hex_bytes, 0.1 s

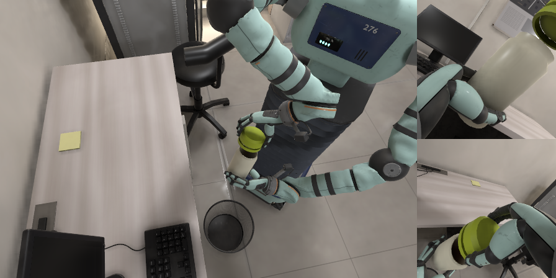R 128 601 329, -23 94 -26, -87 -7 49, 64, tips 12 1 104, 18 77 105, 4 79 105. L 94 749 299, -71 -2 70, 66 34 67, 58, tips 13 -7 105, 17 -85 106, 3 -71 106. Camera 1579, 1 88 48, 100 -1 0

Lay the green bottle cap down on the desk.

8148238047F1802A7665380080080080080080080080080080080080080080080075F800800800800800800800800800
